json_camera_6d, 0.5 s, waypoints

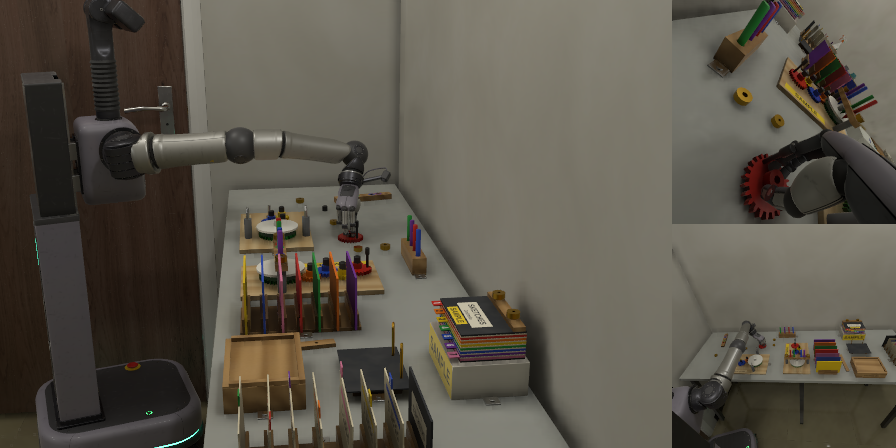R 38 18 2036, 1 95 30, -25 29 -92, 14, tips 13 25 105, 21 51 106, 6 53 105, -8 34 51. Base. Camera 655, -1 -95 -30
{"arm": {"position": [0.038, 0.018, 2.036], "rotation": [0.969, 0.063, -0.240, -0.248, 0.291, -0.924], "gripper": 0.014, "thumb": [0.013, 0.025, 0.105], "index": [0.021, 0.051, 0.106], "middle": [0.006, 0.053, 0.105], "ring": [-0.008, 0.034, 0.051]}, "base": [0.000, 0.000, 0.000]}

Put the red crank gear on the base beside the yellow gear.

{"arm": {"position": [0.005, -0.023, 2.047], "rotation": [0.993, -0.045, 0.106, 0.114, 0.294, -0.949], "gripper": 0.000, "thumb": [0.014, 0.036, 0.102], "index": [0.019, 0.045, 0.104], "middle": [0.005, 0.049, 0.104], "ring": [-0.008, 0.034, 0.049]}, "base": [0.000, 0.000, 0.000]}
